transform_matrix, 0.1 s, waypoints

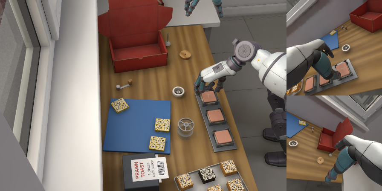R 685 106 250, 0 0 -100, 100 0 0, 119, tips 21 -14 152, 30 130 154, 6 130 155. L 640 417 87, 3 0 -100, -93 -35 -2, 43, tips 22 -14 153, 22 -101 154, 9 -54 92. Base. Camera 767 1375 1182, 10 -63 -77, -99 -14 -1
right matrix: 0.000 1.000 0.000 0.685 1.000 0.000 0.000 0.106 0.000 0.000 -1.000 0.250; gripper: 0.119; thumb: 0.021 -0.014 0.152; index: 0.030 0.130 0.154; middle: 0.006 0.130 0.155
left matrix: 0.354 -0.935 0.025 0.640 -0.935 -0.354 0.002 0.417 0.007 -0.024 -1.000 0.087; gripper: 0.043; thumb: 0.022 -0.014 0.153; index: 0.022 -0.101 0.154; middle: 0.009 -0.054 0.092
base: 0.000 0.000 0.000

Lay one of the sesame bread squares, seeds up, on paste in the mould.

right matrix: 0.000 1.000 -0.001 0.685 1.000 0.000 0.000 0.106 0.000 -0.001 -1.000 0.250
left matrix: 0.616 -0.787 0.028 0.682 -0.788 -0.616 0.011 0.455 0.008 -0.029 -1.000 0.091; thumb: 0.021 -0.013 0.153; index: 0.022 -0.102 0.154; middle: 0.009 -0.055 0.093
